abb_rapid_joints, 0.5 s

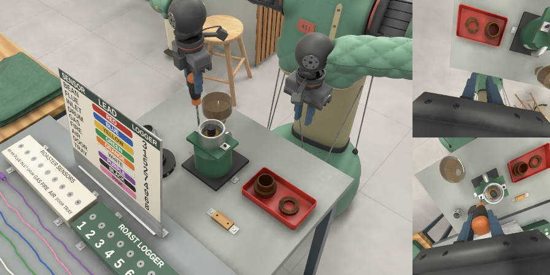R joints 123 42 -105 112 115 -88 87, 676 -137 297, 0 0 -100, 36 93 0, 29. L joints 121 47 -106 128 -69 83 68, 568 135 221, 0 0 -100, -17 -99 0, 22. Torso joints 513. Camera 1343 394 989, -55 -42 -72, -56 83 -5
T_ROB_R: MoveAbsJ [123.2,42.3,-105.3,111.6,115.0,-88.2,86.8], vmax, fine, tool0;
T_ROB_R: g_MoveTo 28.7;
T_ROB_L: MoveAbsJ [121.0,46.8,-105.5,128.2,-69.3,83.2,67.7], vmax, fine, tool0;
T_ROB_L: g_MoveTo 21.9;
Set_torso [512.6];

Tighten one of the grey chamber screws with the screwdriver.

T_ROB_R: MoveAbsJ [128.2,41.2,-111.8,111.9,117.5,-84.2,135.2], vmax, fine, tool0;
T_ROB_R: g_MoveTo 23.4;
T_ROB_L: MoveAbsJ [121.1,46.8,-105.5,128.1,-69.2,83.2,67.7], vmax, fine, tool0;
